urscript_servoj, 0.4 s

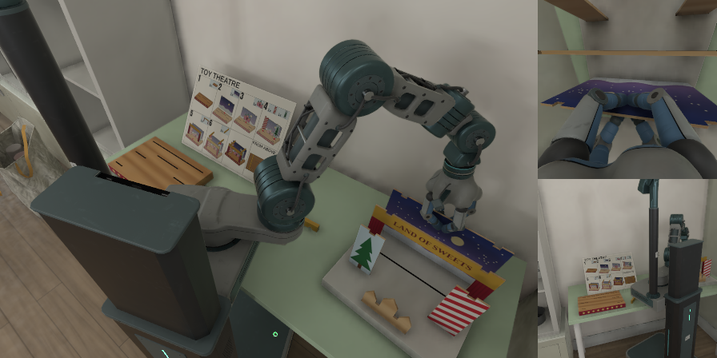R joints 80 -21 17 106 15 49 -92, 238 -539 181, -9 -19 -98, 93 35 -15, 5, tips 0 -12 156, 12 0 156, 0 12 157, -12 0 156. Torso joints 571. Base. Camera -351 -286 809, 67 23 -71, 33 -94 0
servoj([1.4007, -0.3680, 0.2977, 1.8538, 0.2618, 0.8527, -1.6101])
rq_move(247)
set_thumb([0.000, -0.012, 0.156])
set_index([0.012, 0.000, 0.156])
set_middle([0.000, 0.012, 0.157])
set_ring([-0.012, 0.000, 0.156])
set_torso([0.571])
set_base([0.000, 0.000, 0.0000])

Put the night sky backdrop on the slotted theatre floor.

servoj([1.3906, -0.3669, 0.2187, 1.8208, 0.2940, 0.9512, -1.6541])
rq_move(255)
set_thumb([0.000, 0.007, 0.145])
set_index([-0.015, 0.000, 0.137])
set_middle([0.000, -0.018, 0.136])
set_ring([0.015, 0.000, 0.138])
set_base([0.000, 0.000, 0.0001])
